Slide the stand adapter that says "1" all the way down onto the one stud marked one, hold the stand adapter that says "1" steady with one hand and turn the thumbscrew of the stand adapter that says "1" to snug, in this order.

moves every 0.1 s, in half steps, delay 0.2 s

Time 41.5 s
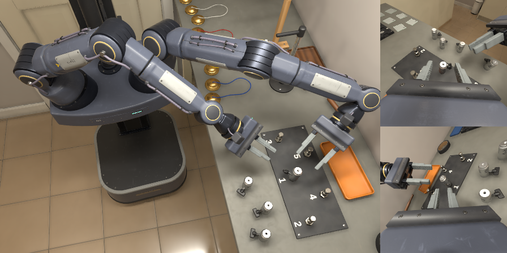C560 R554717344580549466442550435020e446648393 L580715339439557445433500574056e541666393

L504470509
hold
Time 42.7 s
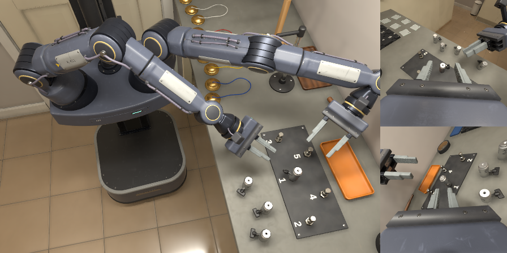C560 R554717344580549466442550435020e446648393 L584704342439557445433500574056e544666398

done
